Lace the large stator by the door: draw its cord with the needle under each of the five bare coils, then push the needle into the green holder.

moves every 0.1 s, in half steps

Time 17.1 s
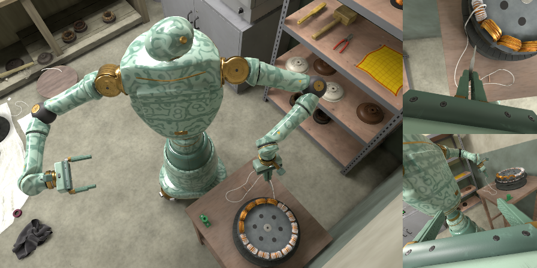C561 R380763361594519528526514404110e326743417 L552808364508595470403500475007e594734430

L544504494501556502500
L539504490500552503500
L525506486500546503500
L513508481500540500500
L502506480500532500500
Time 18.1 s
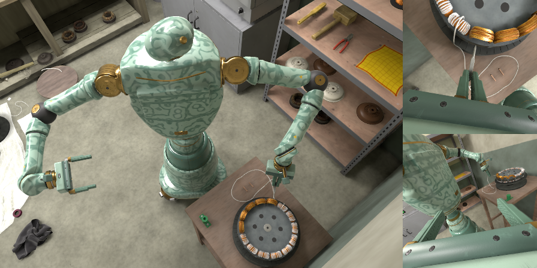C561 R380763361594519528526514404110e326743417 L559811358492595470403500525007e595730434

L495500491
L489500481
L484500472
L483500467
L484502466
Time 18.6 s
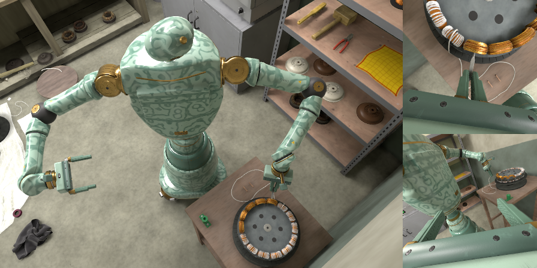C561 R380763360594519528526514404110e326743417 L555811351492595470403500525007e594734429

L484502466
L487502472
L492502478
L494502481
R500498500 L496500483
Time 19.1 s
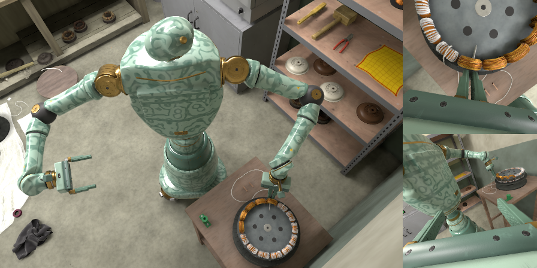C561 R380763361594519528526514404110e326743417 L553812344492595470403500525007e592738423

L497500490
L500500497500500500514
hold
hold
hold
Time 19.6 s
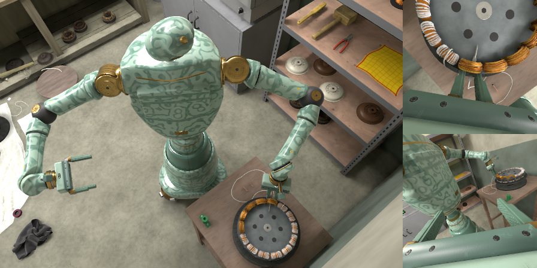C561 R380763360594519528526514404110e326743417 L553812343493595470403500525020e591738422

hold
hold
L497488503
L497476503
L498464501
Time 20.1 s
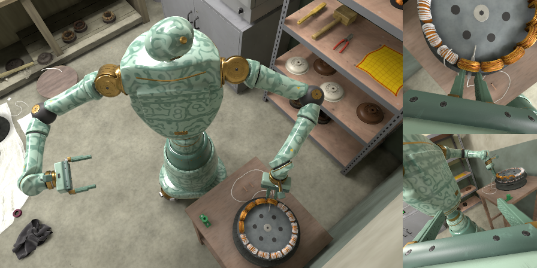C561 R380763360594519528526514404110e326743417 L552809344492595470403500525021e591738422

L497458497
L495466485
L494480471e493498477
L489490457e486504462
L487496448
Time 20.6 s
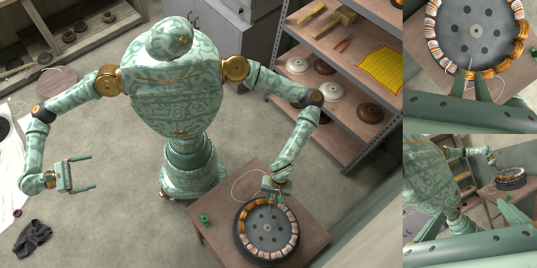C561 R380763360594519528526514404110e326743417 L551802338493595470403500525021e590736418

L488502452
L490508461500500500500
L493520477
L498532491
L501536502
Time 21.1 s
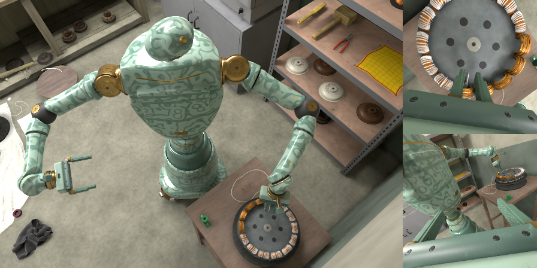C561 R380763360594519528526514404110e326743417 L549807329492595470403500525021e586740410

L501532504
L501526504
L500520503
L501510502
hold
hold
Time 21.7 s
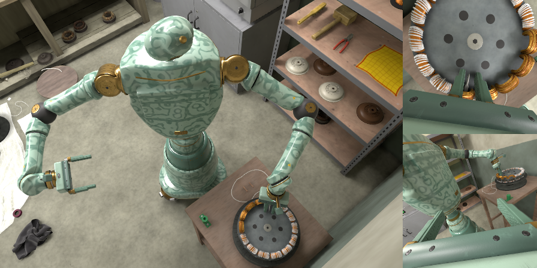C561 R380763361594519528526513404110e326743417 L549812329492595470403500525021e585743410

L501506502500500500479
L501504502
hold
hold
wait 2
L501500492
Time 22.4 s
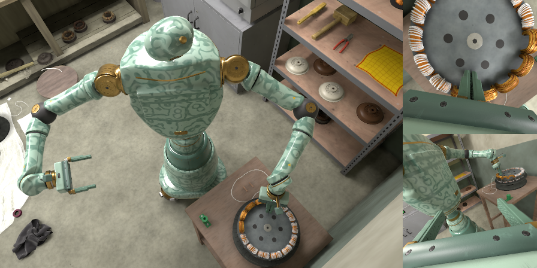C561 R380763361594519528526513404110e326743417 L549812329492595470403500525002e585743410

L497496481
L494496466
L489498457
L489498454500500500500
L491498455
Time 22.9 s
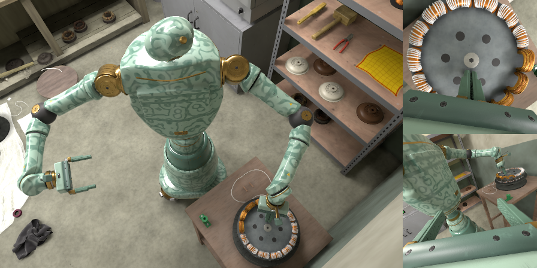C561 R380763360594519528526514404110e326743417 L547811320492595470403500525002e580745403

L491500465
L493502477
L497502487
L499502496500500500519
hold
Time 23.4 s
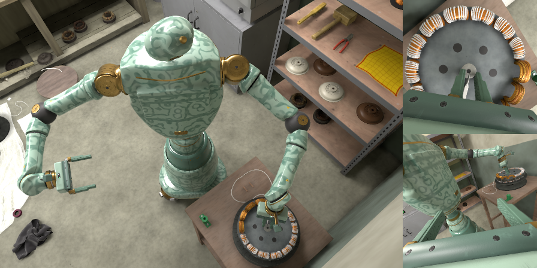C561 R380763361594519528526514404110e326743417 L545811314493595471403500525021e576746398

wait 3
R500500500
hold
hold
L503498510
L507494523
L510492539
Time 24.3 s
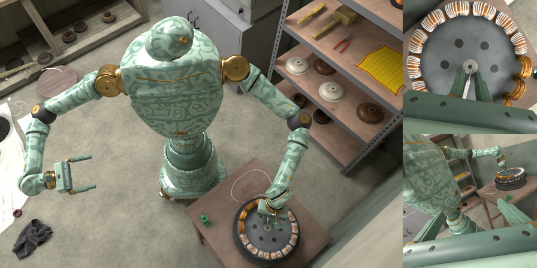C561 R380763360594519528526514404110e326743417 L546811318493595470403500525021e578745400

L512496548
L511500546
L510504539
L506506526
L504508517
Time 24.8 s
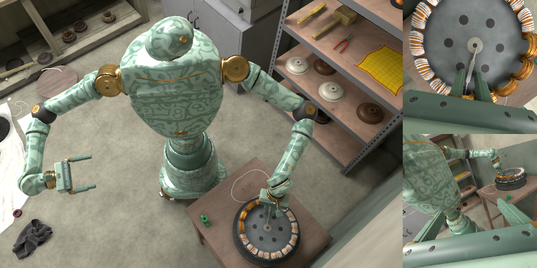C561 R380763360594519528526514404110e326743417 L549811327492595470403500525021e584743409

L502504509
hold
hold
L501504504500500500478
hold
hold
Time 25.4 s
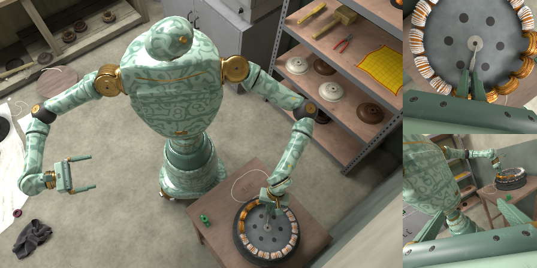C561 R380763360594519528526514404110e326743417 L549812328492595469403500525007e585743410

hold
hold
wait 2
Le497516503
Le492530506
Le491534508
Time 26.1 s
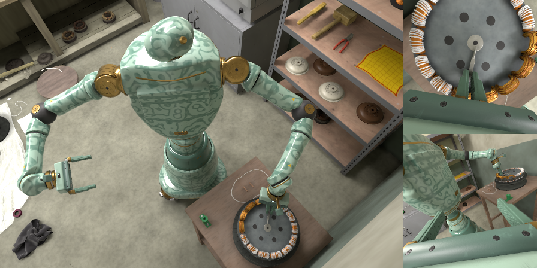C561 R380763360594519528526514404110e326744417 L549812329492595470403500525007e584746411

Le488536508
L498504501502502499500e485538507
L500496500500502500500e491526508
L499484498498500501500
L500462497496498501500
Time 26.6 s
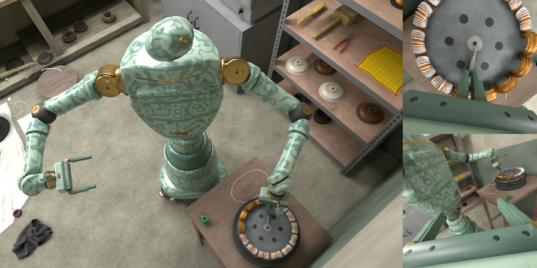C561 R380763360594519528526514404110e326744417 L549809328492595469403500525007e583752413

L503442500493500501500
L503432503491500502500
L505428509491498502500
L510420518491498502500
L513410528490498501500
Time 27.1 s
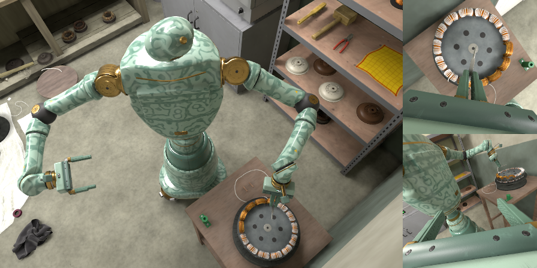C561 R380763360594519528526514404110e326744417 L551789331491591461403501524007e588744418

L517404535489496499500
L518402540489496499500
L520400538489496499500
L520400538489496499500
L518400540489496499500
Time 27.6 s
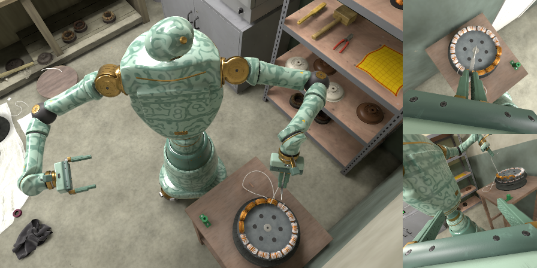C561 R380763360594519528526514404110e326744417 L556762342494586450402505519007e595728431

L518400540489496499500
L520398538489496499500
L518400537489496499500
L518400540486496499500
L518398540485494497500
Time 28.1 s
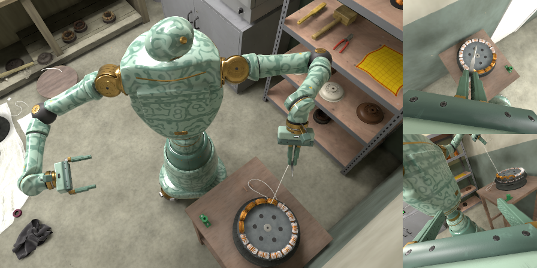C561 R380763360594519528526514404110e326744417 L562735354498580440401508514007e596714446

L518398540485494497500
L518400540485494497500
L521400540485492497500e493484535
L521400540485492497500
L518400540483494496500
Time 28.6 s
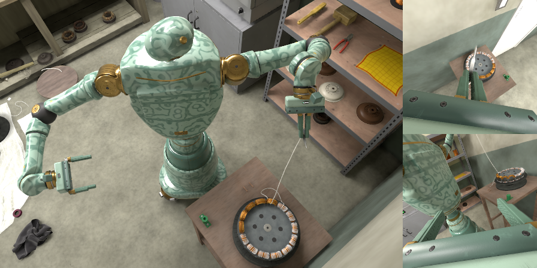C561 R380763360594519528526514404110e326744417 L567708365505570429401512506007e595708458

L518398540483494496500
L518400540485492495500e497486505
L517400538485492495500
L518398537483492496500
L518398540483492496500
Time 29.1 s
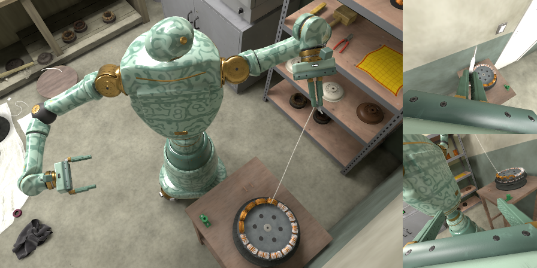C561 R380763360594519528526514404110e326744417 L572683375512559421401516497007e592701462

L517396541483492496500
L517396541483490496500e477456528
L517398538482490494500
L518400537482490494500
L520404538483492496500
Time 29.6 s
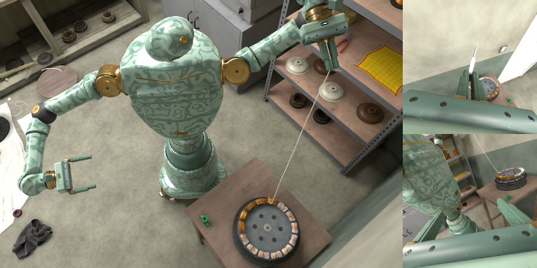C561 R380763360594519528526514404110e326744417 L578652388523545414403519484007e585688471

L517410538485492497500
L515422530486492496500
L514434525489494496500
L511450519492494497500
L509464513493496498500
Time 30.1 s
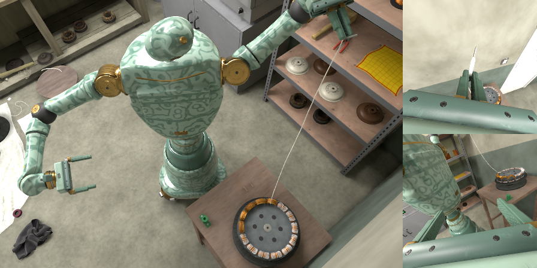C561 R380763360594519528526514404110e326744417 L582635395529536411405520477007e578679474

L505478509
hold
hold
hold
L499512498503498500500
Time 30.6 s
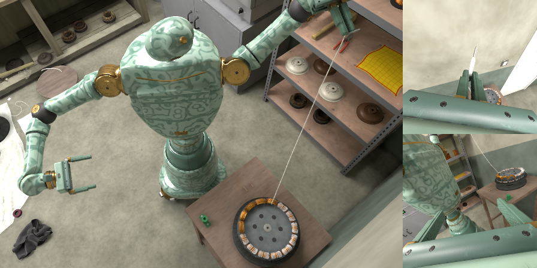C561 R380763360594519528526514404110e326744417 L582633396529534411405519476007e577678474

L496528495506498500500
L492554491511498504500
L488580486516498507500
L487598485521498506500
L486608483524498506500
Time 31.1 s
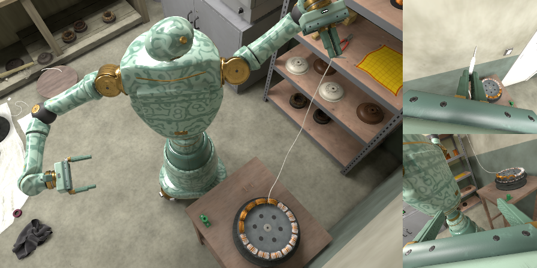C561 R380763360594519528526514404110e326744417 L579653392530547417405519477007e580684475

L484610482525498508500
L483610480525498508500
L483608483525498508500
L483610483525496508500
L483610483522496507500
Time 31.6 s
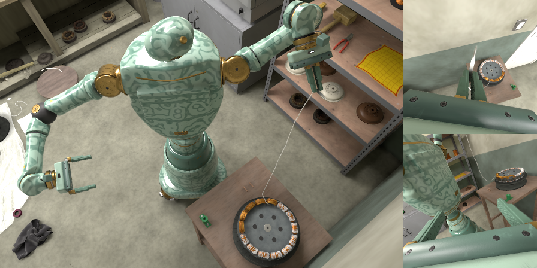C561 R380763360594519528526514404110e326744417 L574684386528566430404518479007e585691474

L483608483522498507500
L483608483522498507500
L483606483522498507500
L483606483521498506500
L483608483519498507500
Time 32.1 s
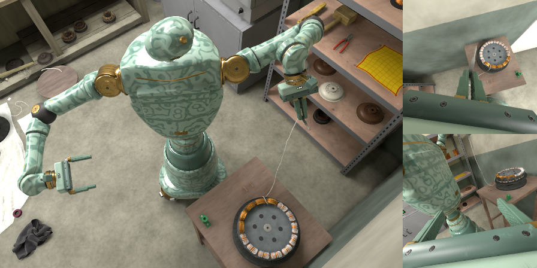C561 R380763360594519528526514404110e326744417 L569714381524580446403516481007e589696469

L483608483518496508500
L483606483516496507500e518522463
L483606483515498505500e519528458
L483606483516498507500e519530455
L484606485516498507500e517532452
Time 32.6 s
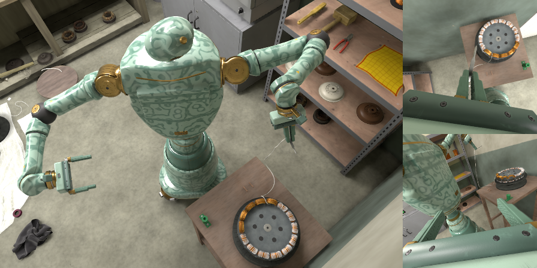C561 R380763360594519528526514404110e326744417 L564741376520589458403512480007e593703459

L484606485515498505500e515540447
L483606483514498507500
L482604482515498508500
L479604484514498507500
L474602485511498507500
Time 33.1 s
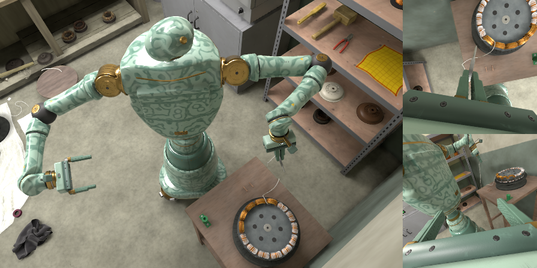C561 R380763360594519528526514404110e326743417 L558773371513595473402508480007e597717443

L464600486507500505500
L454598486502500506500
L447592487497500505500
L440588488495500504500
L440578491493502504500
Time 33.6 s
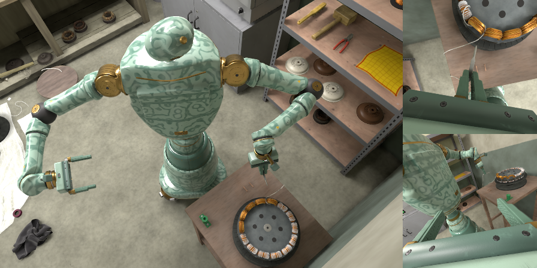C561 R380763360594519528526514404110e326743417 L543799367508596474402503480007e593739432

L447568490493502504500
L461552486494500502500
L476536481
L490522477498500501500
L499512477
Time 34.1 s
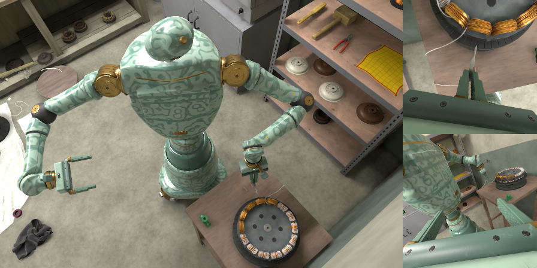C561 R380763360594519528526514404110e326743417 L536810362506595470402501481007e587753427

L501504486498500501500
hold
hold
hold
hold
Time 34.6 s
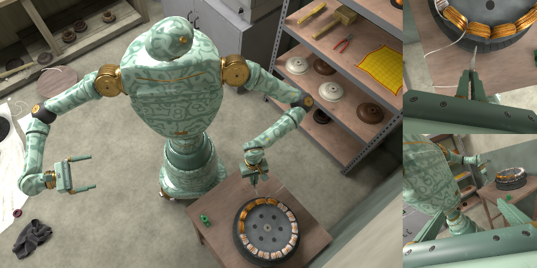C561 R380763360594519528526514404110e326744417 L536810360506595470402500481007e587753426

hold
hold
L502498490
L504500480
L505502475
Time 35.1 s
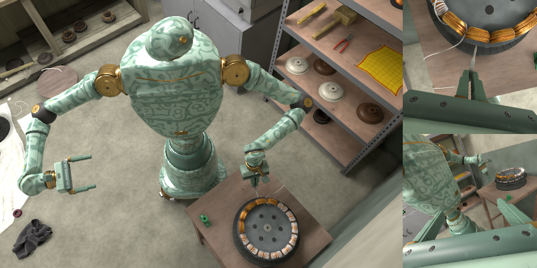C561 R380763360594519528526514404110e326744417 L537811357506595470402500481007e586754425

L504500471
L507500468
L507500468
L505500469
L505502472
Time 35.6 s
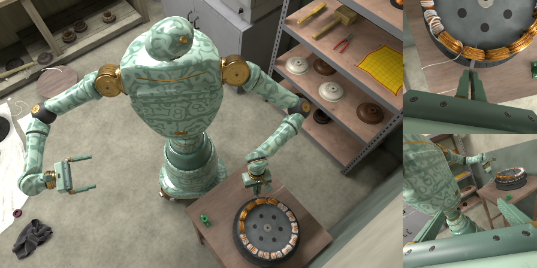C561 R380763360594519528526514404110e326744417 L538811349506595470402500481007e584756421

L505502478
L504500480
L503502485
L502502487
hold
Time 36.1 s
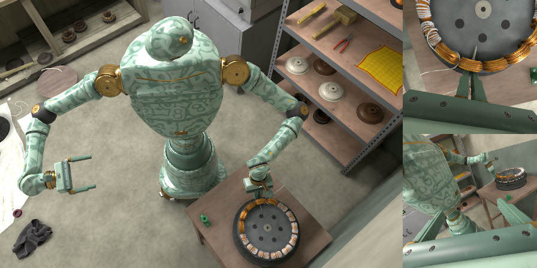C561 R380763360594519528526514404110e326744417 L539811344506595470402500481007e582758418

L502498499498500501514
hold
L500500500500500500500
hold
hold
hold
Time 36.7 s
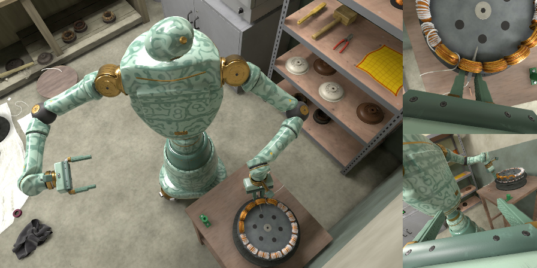C561 R380763360594519528526514404110e326744417 L539812344506595470402500481021e582758418

L500486503
L500474503
L500464500
L500460497
L501468483
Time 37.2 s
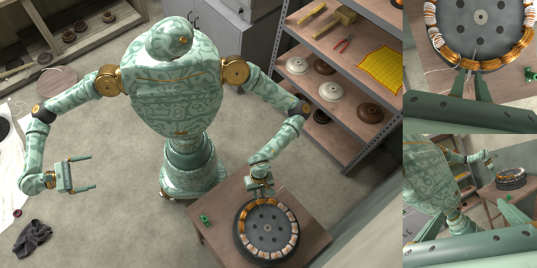C561 R380763360594519528526514404110e326744417 L539804344506595469402500481021e583755417

L504480471
L506490455
L508496448
L508502451
L507508459
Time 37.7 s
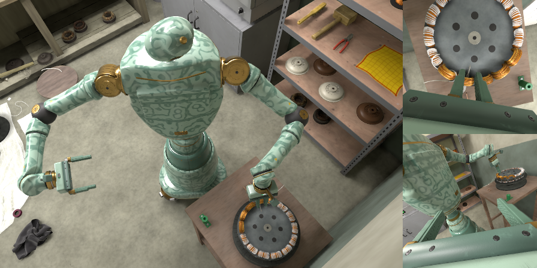C561 R380763360594519528526514404110e326744417 L541802332506595470402500481021e579756409

L505520478
L502530490
L500536500
L500534506
L500526506
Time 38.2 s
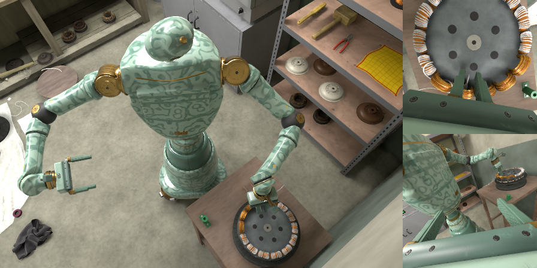C561 R380763360594519528526514404110e326744417 L541809329506595470402500481021e576759409

L500518503
L500510503
hold
L501508502501500502479
hold
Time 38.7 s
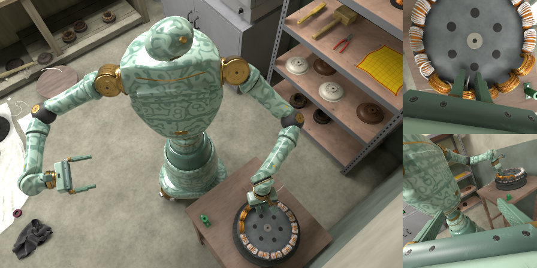C561 R380763360594519528526514404110e326744417 L541811329506595469402500481021e576760409

hold
hold
hold
hold
hold
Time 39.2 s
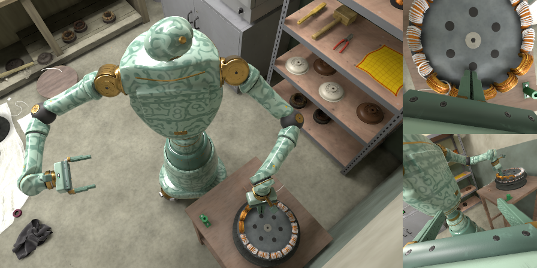C561 R379763361594519528526513404110e326744417 L540811329505595469402499481003e576760409

hold
L504506502
hold
hold
L505502493
L508498482
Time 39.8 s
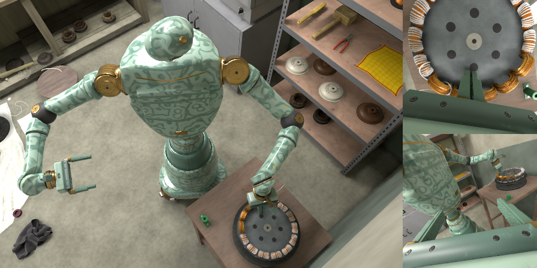C561 R380763361594519528526513404110e326744417 L541811329505595470402499481002e576760409

L511496467
L510496457
L511498451
L511500454
L509500464
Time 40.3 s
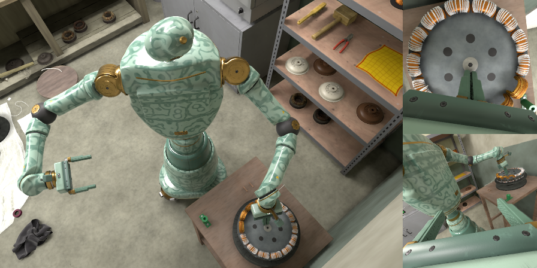C561 R380763360594519528526514404110e326743417 L544811316506595470402500481002e571760401

L506500474
hold
L502502496500500500519
hold
hold
